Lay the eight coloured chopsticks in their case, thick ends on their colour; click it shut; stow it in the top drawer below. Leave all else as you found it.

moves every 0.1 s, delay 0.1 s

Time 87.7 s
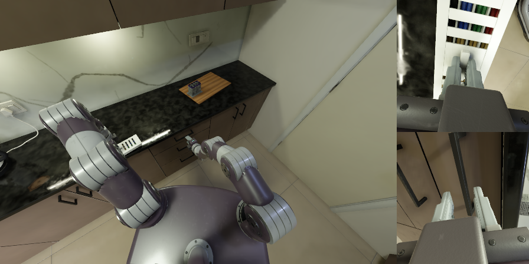C554 R481714390452541577479409535033e521627321 L382675346498600503563503423011e415565311 E505554

R501500499
hold
hold
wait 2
R501498499
hold
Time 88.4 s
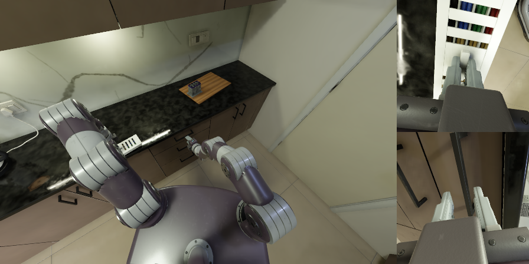C554 R481715390451541577479409535033e521627321 L382675346498600503563503423011e415565311 E505554

hold
hold
R495502507
R490505516
R488506519501500500500
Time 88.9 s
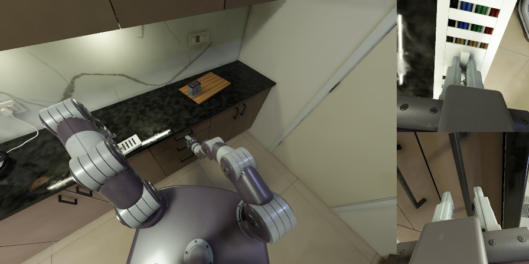C554 R479715393451541577479409535033e521628322 L382675346498600503563503423011e415565311 E505554

R490506517
R493505512
R495503508
R498501504
hold
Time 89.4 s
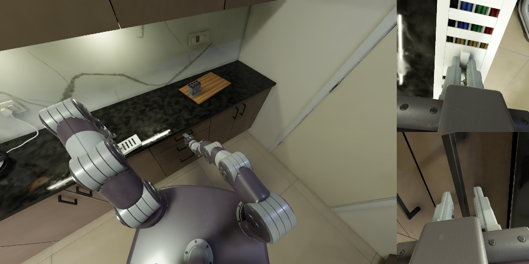C554 R475718400451540577478408534033e521637321 L382675346498600503563503423011e415565311 E505554

hold
R501499499500500500466
hold
hold
hold
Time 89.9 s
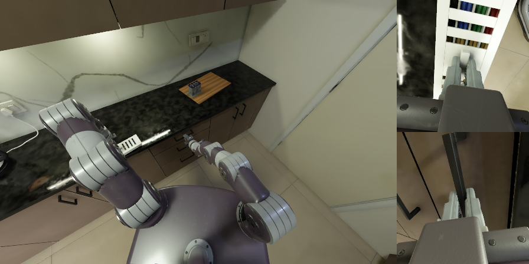C554 R475719400451541577478409534013e521638321 L382675346498600503563503423011e415565311 E505554

R501498498
R504498494
R508498488
R514498478
R520498468
R527499457
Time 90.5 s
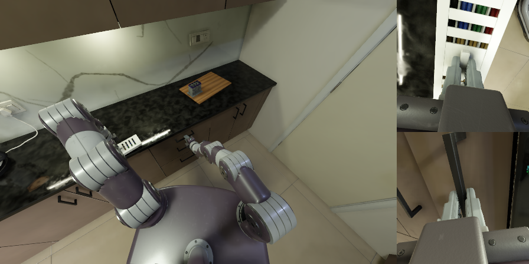C555 R478718395451539578479408533013e522635319 L382676345498600502563503423011e416564309 E505554

R531500453
R529501455
R527501458
R528502458
R529502456
